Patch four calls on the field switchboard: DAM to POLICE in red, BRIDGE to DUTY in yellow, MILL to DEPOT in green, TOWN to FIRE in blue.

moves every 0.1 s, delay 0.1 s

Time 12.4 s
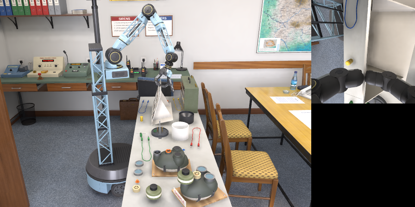C521 R505685829465593501593535500000t500489657i530618662m500511660r470618662e484530885

R518523498500500511500i500495504m500487494r500495504
R519521499500500511500i500497502r500497502
R513516499500500508500i500497502m500488496r500497502
R505510500
Ri500497502m500487493r500497502
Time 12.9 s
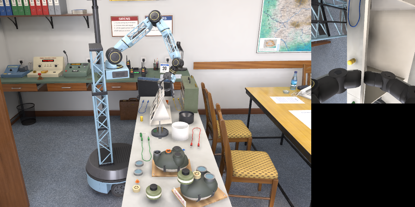C521 R511693828451587500587549500000t500488656i530610669m500510659r470610669e497544886

hold
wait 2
Rt500506497m500490495
R500500500t500502499m500496498
R500501500t500499500m500500501
Rm500501500
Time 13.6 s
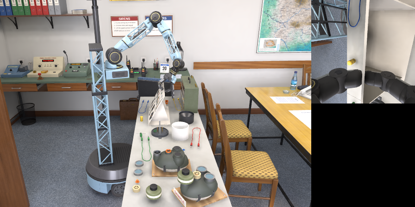C521 R511694828450587500587550500000t500488657i530607671m500510660r470607671e499546886

Rt500499500
R499500500t500499499m500501499
Rt500497499m500503499
Rt500493500i500506496m500507500r500506496
Ri500510493m500508500r500510493
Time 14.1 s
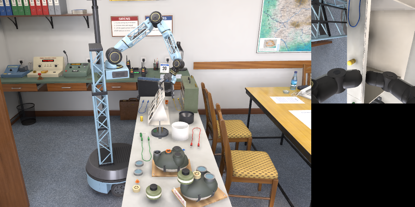C521 R511694828450587500587550500007t500484656i530608670m500515660r470608670e499546886

Rt500495501i500513490m500507500r500513490
Ri500510492m500502500r500510492
Ri500508493r500508493
Rt500499501i500505496m500498501r500505496
Ri500505496r500505496
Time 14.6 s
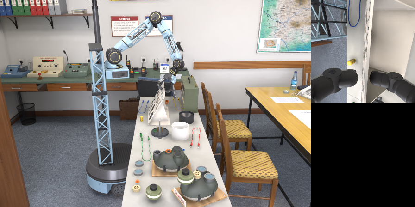C521 R511694828450587500587550500017t500480657i530621660m500520660r470621661e499546886

R500499500m500499500
R501499500
R501497500i500502498r500502498
R504493500
R507487499
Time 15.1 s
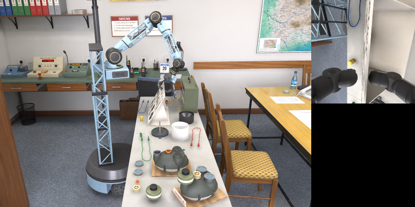C521 R512693828450587500587550500016t500479658i530623659m500518660r470623659e498546886

R510483498499500498500i500503497r500503497
R512480496497499495500
R517473490494497487500
R521467484491496479500e461461510
R519471480488495474500
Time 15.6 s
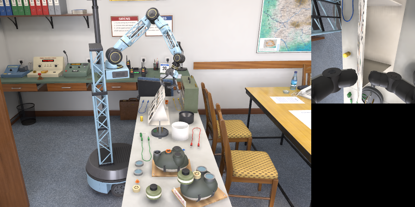C521 R519682825462592494592538500016t500479658i530622659m500518660r470622659e492538887

R515479478486495473500e459467512
R513487476486495474500e464473506
R510492473486494476500e473479497
R508497471487494478500e481483487
R508500471487495480500e487486477
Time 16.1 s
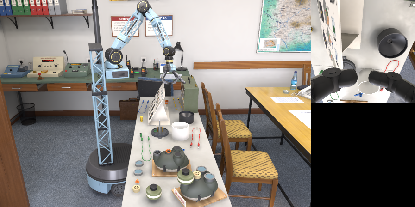C521 R527674812507596472600495505016t500479658i530622659m500518660r470622659e473522889

R508502469488496482500e493490468
R508503466489496486500e502495463
R507505463490496490500e509501464
R510508462491496492500e516507467
R511512454492497496500e523515467
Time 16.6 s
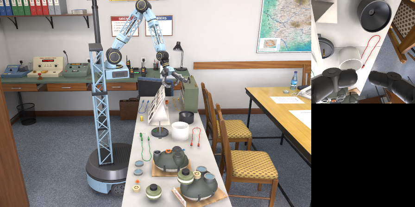C521 R533675793534583456594471516016t500479658i530622659m500518660r470622659e473519870

R513514446493497499500e528520465
R514518440495498502500e530525463
R514520438496499503500e530528463
R513523439496500504500e529531461
R513525440497501503500e527532460
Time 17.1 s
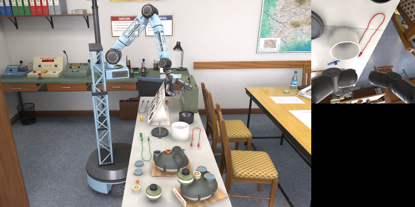C521 R540683766533580449594475521016t500479658i530622659m500518660r470622659e485529856

R512528440498502502500e525534458
R512529441499502502500
R512530441501502503500
R513530443503502503500
R512529445506503504500
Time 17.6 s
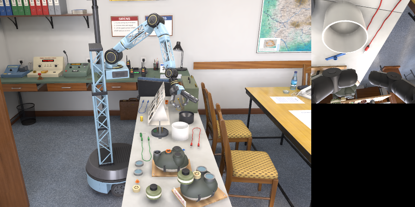C521 R547697736526581447596480518016t500479658i530622659m500518660r470622659e498546835

R512528449508503505500
R511528454512503505500e492532441
R511529460515503505500e490536441
R512529464517504505500e489541443
R512528470516504504500
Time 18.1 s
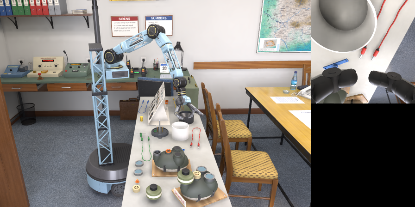C521 R554714710513593465599489508016t500479658i530622659m500518660r470622659e497569801

R511528475515505503500
R511528479514505503500
R511527481513505503500
R510525483512504503500
R508521486510504502500
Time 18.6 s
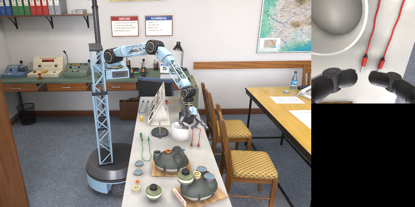C521 R559727700504599486600495498016t500479658i530622659m500518660r470622659e495591785

R504512492
hold
hold
R500499501500500500500
R500501500
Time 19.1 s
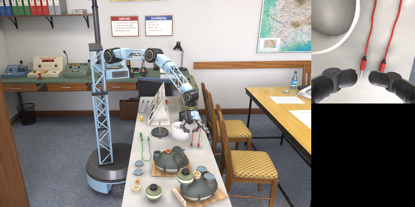C521 R560731698503600493600497495016t500479658i530622659m500518660r470622659e494605779

hold
R500502500
R502511501502504500500
R504523501504507500500
R505535502505508500500
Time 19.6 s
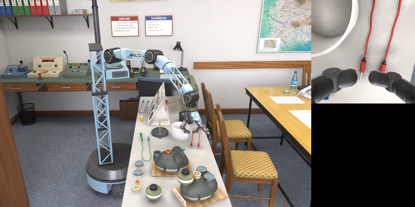C521 R561736698502600496599498490016t500479658i530622659m500518660r470622659e493612778

R505539501504508499500
R504539501503505499500
R502533498501502500500
R499522493
R498511490
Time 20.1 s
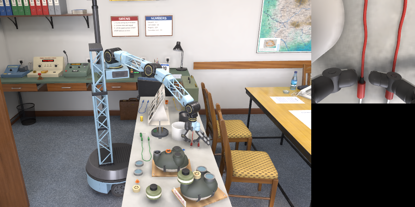C521 R563753697501600500598499482016t500479658i530622659m500518660r470622659e490638776

R498503492
hold
hold
hold
hold
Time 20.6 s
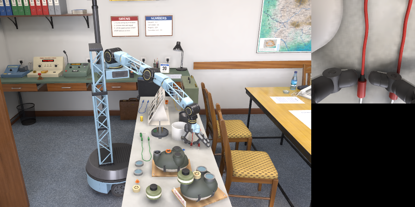C521 R562754695502600500598498483016t500480657i530622659m500518660r470622659e488643775

Rt500502500i500502498m500498500r500503498
Rt500504500m500495500
hold
Rt500504500i500503497m500495500
Rt500503501m500496501
Rt500500501m500496501
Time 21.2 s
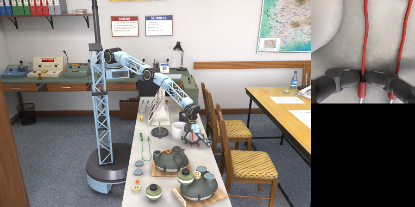C521 R562754695502600500598498483008t500483657i530621660m500514660r470624657e488643775

Rt500503497i500502498m500492495r500497503
Rt500510493i500499501m500483488r500493506
R499500500t500515490i500495504m500477483r500493506
Rt500516492i500492506m500477485r500492506
R500497500i500491507r500492506
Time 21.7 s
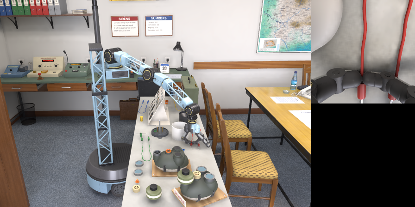C521 R562754695502600500598498483000t500486655i530618662m500508657r470619662e488642775

R500494501i500492506m500477485r500492506
R499485501i500492506m500478486r500492505
R498475501500499500500t500513493i500496503m500479487r500492505
R496466500498498499500m500478486r500492505e509444502
R494463499497497498500m500480487r500492505
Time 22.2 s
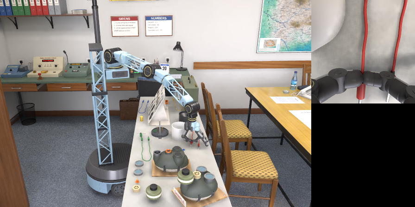C521 R562748695502600500599498483000t500488656i530609669m500508659r470608669e490633775

R492463498496495496500t500511494i500501499m500483489r500493504
R489466497495494495500t500509496i500502498m500486492r500498501e499439506
R486468497493493494500t500506497i500504497m500489494r500503498e495439505
R487468498492493494500t500505498i500507495m500492496r500507496
R487465496490493493500t500506497i500509494m500490495r500507496
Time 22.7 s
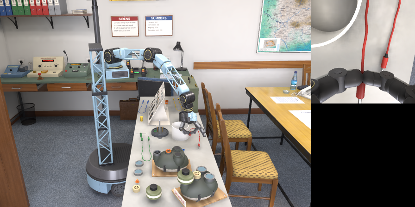C521 R558731694511599492599489493000t500487658i530607671m500508660r470602673e490601777

R489461496488492492500t500507496m500490494r500506496
R490458497486492491500i500505496m500489493
R493452498485492491500t500508495m500488493
R498441498484493492500i500500499
R505432498486495493500t500509495i500498501m500487492
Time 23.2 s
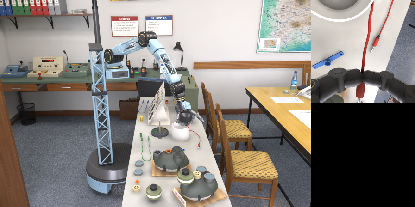C521 R552710691528592473596474510000t500487658i530616664m500508660r470610668e480571779

R511428499490496495500t500509494i500496503m500486491r500499501
R514429499494497498500t500510494i500494504m500485491r500498501
R516429498497498500500i500494504r500498502
R517429499499498501500t500511493m500484490r500498502e499474525
R517429499500498502500i500497502m500483489r500498501e499478522
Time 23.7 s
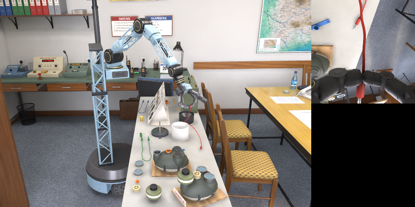C521 R558674691537584460593470522000t500487658i530610668m500508660r470609669e473548790

R516429498502498502500i500497502e498482518
R515429498503498502500t500512492i500497502m500482488r500498501e497486514
R512428498503498503500i500497502m500481488r500498501
R511427499503498503500t500513492i500497501m500480487
R508427499503499502500r500497502
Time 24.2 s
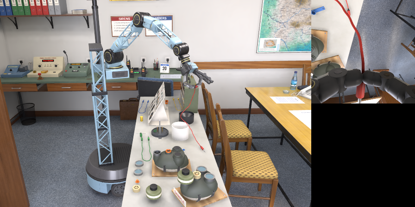C521 R565637690535586464593472525000t500487658i530606671m500508660r470606671e471539799

R504428499t500514491i500498501m500479486
R502427498501500501500i500498501m500478485r500497502
R502426499
R506432496499499499500t500515490i500498501m500477484r500497501
R513442492497499498500i500498501
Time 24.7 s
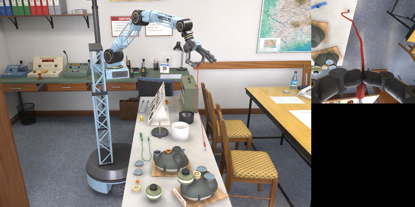C521 R567599690533588467593474525000t500488658i530602673m500508660r470602673e469536800

R514458491496499498500t500516489i500497502m500476483r500498501
R510480495497499499500m500475482r500498501
Ri500497502
R500500500t500517488i500497501m500474481r500497501
hold
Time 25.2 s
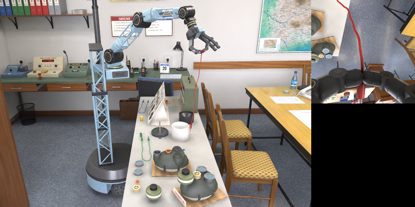C521 R572581687536586464592473527000t500488658i530598675m500508660r470599674e471540797

R501499500t500518488i500498501m500473480r500498501
R504493501498498499500
R508485502496497498500i500498501r500498501
R506480512496495500500
R501480523498493502500
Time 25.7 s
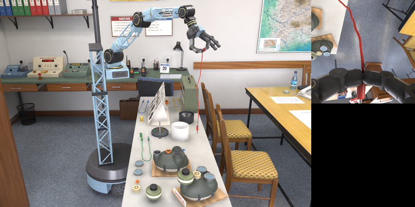C521 R573578687538585462591473530000t500488658i530596676m500508660r470596675e471539798

R498482532499492503500
R496482535499493503500
R499482536499493503500
R502481537500493502500
R505476539499492502500
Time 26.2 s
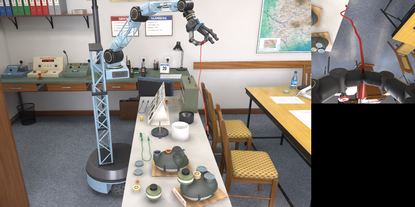C521 R573568704539585465587478544000t500488658i530594676m500508660r470595676e465527810

R507469543497491501500
R506465554497489502500
R501466565498488503500
R499467571499487504500
R500468573500487504500
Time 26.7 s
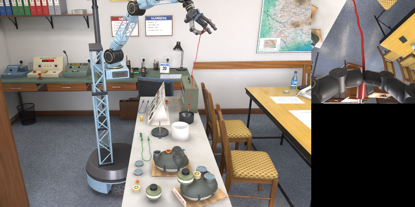C521 R575553732542585468578483560000t500488658i530594676m500508660r470595676e456515826

R502469573501488504500
R503471573501489503500
R503471574501490502500
R504471574501490502500
R505472574501490502500
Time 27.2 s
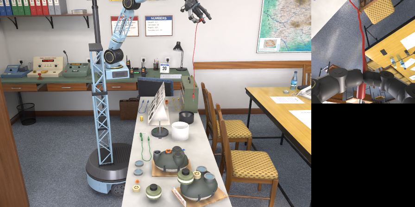C521 R575537770544587477566487574000t500488658i530594676m500508660r470595676e447507840

R505474574502490503500
R504475575502490502500
R504476576502491502500
R502479576502491502500
R502482576502491502500
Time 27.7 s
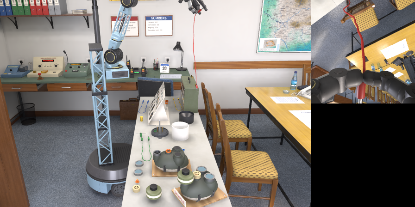C521 R577525804544588485554488583000t500488658i530594676m500508660r470595676e444504848

R500485575502491503500
R498487576503492504500
R495491576503492505500
R493495575502492505500
R489499574502493505500
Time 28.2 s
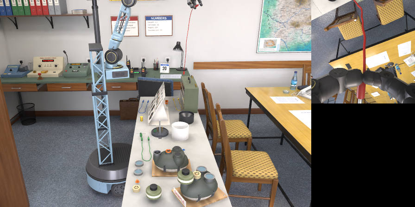C521 R575518848540591495540488591000t500488658i530594676m500508660r470595676e443503858

R487504574502494506500
R484510572501494508500
R483515570500494509500
R480522566500495510500
R477527563500496510500
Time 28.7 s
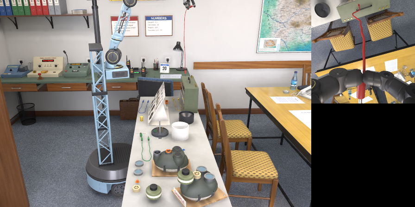C521 R568522882530595499532491594000t500488658i530594676m500508660r470595676e443503865

R474533557501496510500
R470537552501497508500
R466541546502497506500
R462543541503497503500
R461547535504497502500
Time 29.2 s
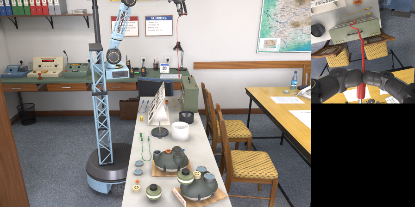C521 R554539910516599500527495596000t500488658i530594676m500508660r470595676e438502871

R462549531503498502500
R468545526502498504500
R475538523501498505500
R480533517500499504500
R480531512501499502500
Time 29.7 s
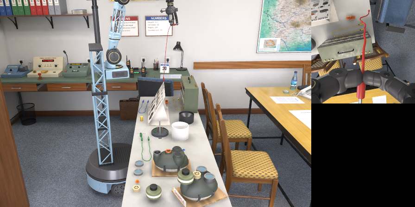C521 R535565927510599504524493597000t500488658i530594676m500508660r470595676e425498871

R477530508502499499500
R476530505504500497500
R478529503504500495500
R482526501504500495500
R488517500503500496500
